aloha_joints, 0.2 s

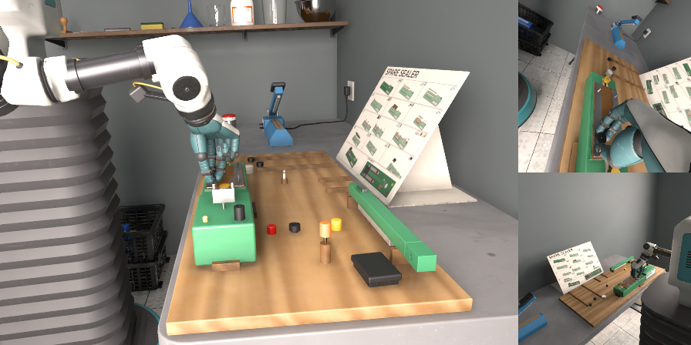R joints 4 40 96 71 -78 -57, 407 -352 91, -1 0 -100, 49 87 -1, 8, tips 12 36 124, 24 61 125, 5 57 124, -10 40 62, -21 39 56. Torso joints 397. Base. Camera 377 -1151 315, 15 95 -27, 99 -17 -5
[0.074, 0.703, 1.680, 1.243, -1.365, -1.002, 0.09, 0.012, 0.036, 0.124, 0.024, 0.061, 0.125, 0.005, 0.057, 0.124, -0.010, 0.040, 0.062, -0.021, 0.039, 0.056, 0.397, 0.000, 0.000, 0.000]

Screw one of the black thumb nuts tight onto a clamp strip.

[-0.088, 0.716, 1.844, 1.026, -1.107, -0.537, 0.00, 0.020, 0.067, 0.110, 0.021, 0.045, 0.119, 0.005, 0.045, 0.118, -0.010, 0.040, 0.060, -0.020, 0.040, 0.055, 0.397, 0.000, 0.000, 0.000]
